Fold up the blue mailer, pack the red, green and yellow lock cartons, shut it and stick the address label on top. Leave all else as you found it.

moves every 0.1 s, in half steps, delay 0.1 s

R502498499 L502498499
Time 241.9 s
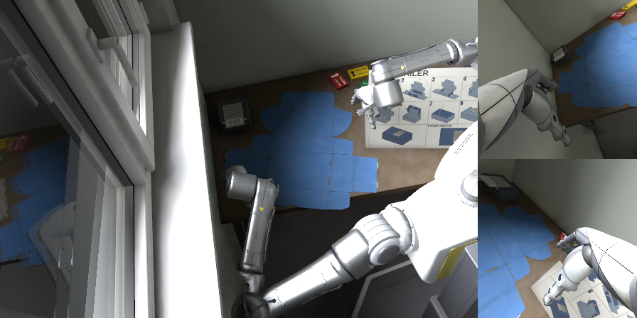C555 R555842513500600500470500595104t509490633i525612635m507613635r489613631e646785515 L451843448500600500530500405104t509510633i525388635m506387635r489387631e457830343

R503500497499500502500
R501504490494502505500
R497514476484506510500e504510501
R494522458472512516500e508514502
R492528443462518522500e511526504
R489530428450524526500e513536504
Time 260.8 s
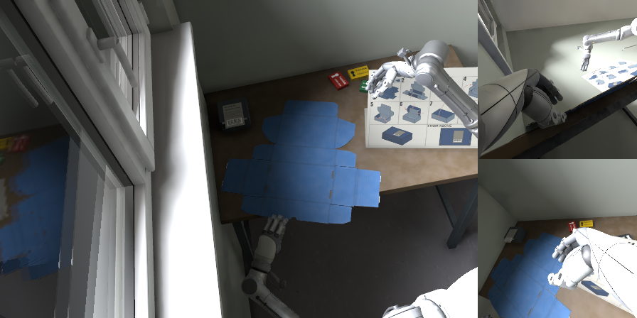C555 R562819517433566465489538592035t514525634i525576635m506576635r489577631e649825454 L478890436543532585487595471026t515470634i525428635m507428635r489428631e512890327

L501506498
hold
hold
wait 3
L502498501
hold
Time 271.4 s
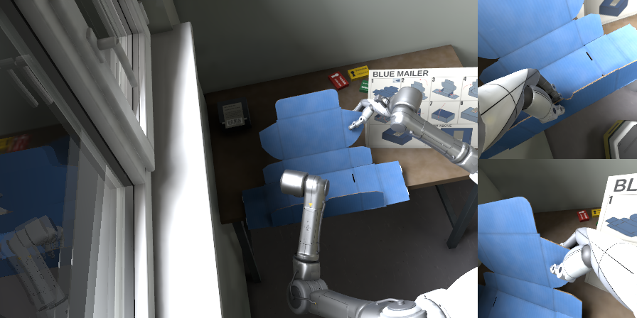C555 R545852508432568472489528595000t517542633i526557636m507554634r489552631e645848444 L509878449529587460504457410000t517457634i522444635m507444635r489446631e492862368

R509514469512500502500t501524489i495482492 L504486514490498499500t502468484i499518492r500504498e464450516
R509496450520500504500t501525489 L506488495520496502500t502468484i500517492e463488465
R511486438522500503500t501525489 L510490482534496504500t502468484r500505497e464508439
R512486435522498503500t501525489 L510490480537496503500t501468484e477520439
R513490439522498503500t501525489 L509494484535496502500t501468484
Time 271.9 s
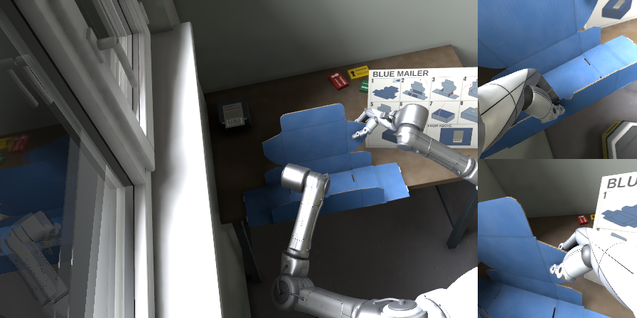C555 R547852498431571483489513598000t517542634i526556636m507554634r489552632e650856440 L510875449529590468506465406000t517457634i519444635m506444635r489446631e484857364

R511494443522498503500t501525489i496484493 L509498486534496504500t501468484i503516493r500504498
R511500443522500503500t501526489 L509498484534496504500t501468484
R511506443524500505500t501526488i495486493r500494497 L508498480536496505500t500468484
R511510443524498505500t502527489i493488495 L509498478537496503500t500468485i493517492
R509514444524498503500t502527489i493489495 L509500478537498503500t501468484m500505498
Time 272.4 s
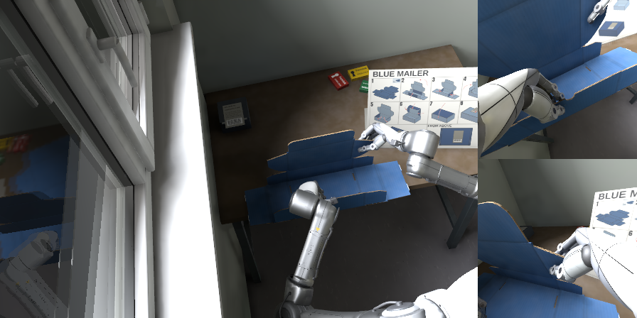C555 R550852483429570500489489599000t517540634i527554635m507554634r489553632e657870429 L512875446525597504511501401000t517458634i526444635m507444635r489445631e485869343

R508516446524500503500t502528488i495487494r500494497e523538459 L508502480537498503500t501468484
R510520447522500503500t502527488 L508502480536498505500t500468484i502517492
R509524450522500503500t502527488 L508502481532498504500t500468484m499509495
R508528454522500503500t502527488i496488494 L505504483527498502500t500469484
R507532458520498502500t502528488 L507504485524500503500t500468484i493516492
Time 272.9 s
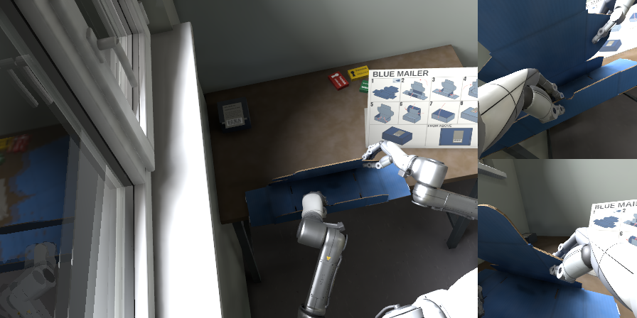C555 R552856472427567514489469594000t517540634i526553635m507554634r489554632e662878420 L513876442522593531511529405000t517458634i529445635m507445635r489445631e491878328

R506536460520498502500t502528488 L507506485524500503500t500468484
R506538460520500502500t502527489 L506508487522500503500t500468484m500508495
R507536463518500503500t502527489 L506508487520500502500t500467484
R505526476510500501500t502528489i498488495e514518467 L504504493515500500500t500468484
Rt502528488 Lt500468484i495517492
